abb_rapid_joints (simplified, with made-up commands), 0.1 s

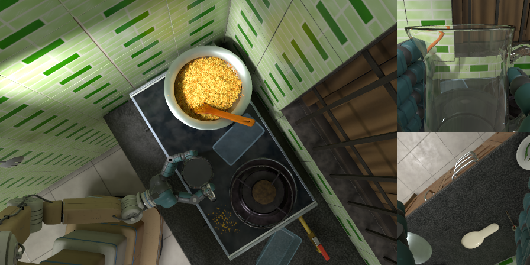R joints 56 16 60 18 -114 -81, 662 -242 270, 0 0 -100, 0 100 0, 156, tips 0 -96 181, 43 93 184, 14 93 184, -14 93 184, -43 93 184. L joints -21 6 89 -123 -40 -136, 430 468 140, 80 58 12, 59 -81 0, 102, tips 0 68 181, 43 -60 183, 14 -60 183, -14 -60 183, -43 -60 183. Torso joints 687. Camera 445 479 1369, -2 10 -100, 99 12 -1
T_ROB_R: MoveAbsJ [55.9,15.5,59.8,17.7,-114.0,-81.2], v10, fine, tool0;
T_ROB_R: g_MoveTo 156.4;
T_ROB_R: Set_thumb [0.0,-95.8,180.6];
T_ROB_R: Set_index [42.7,92.9,183.7];
T_ROB_R: Set_middle [14.2,92.9,183.7];
T_ROB_R: Set_ring [-14.2,92.9,183.7];
T_ROB_R: Set_little [-42.7,92.9,183.7];
T_ROB_L: MoveAbsJ [-20.5,6.0,89.2,-123.4,-40.3,-135.8], v10, fine, tool0;
T_ROB_L: g_MoveTo 102.3;
T_ROB_L: Set_thumb [0.0,67.8,181.0];
T_ROB_L: Set_index [42.7,-60.3,183.5];
T_ROB_L: Set_middle [14.2,-60.3,183.5];
T_ROB_L: Set_ring [-14.2,-60.3,183.5];
T_ROB_L: Set_little [-42.7,-60.3,183.5];
Set_torso [686.8];

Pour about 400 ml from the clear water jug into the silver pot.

T_ROB_L: g_MoveTo 100.2;
T_ROB_L: Set_thumb [0.0,69.7,180.0];
T_ROB_L: Set_index [42.7,-58.3,183.5];
T_ROB_L: Set_middle [14.2,-55.3,183.5];
T_ROB_L: Set_ring [-14.2,-55.3,183.5];
T_ROB_L: Set_little [-42.7,-56.6,183.5];
